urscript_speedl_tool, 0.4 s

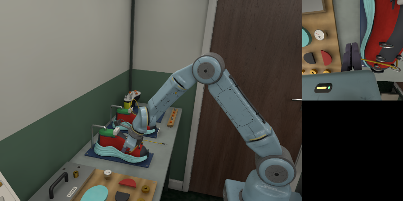R -86 536 843, -48 88 4, 8 0 100, 2. Camera 630, 2 33 94, 100 -7 0

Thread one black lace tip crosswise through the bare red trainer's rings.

speedl(in_tool([-0.020, -0.039, 0.150, 0.04, -0.51, -0.07]), a=5)
rq_move(255)
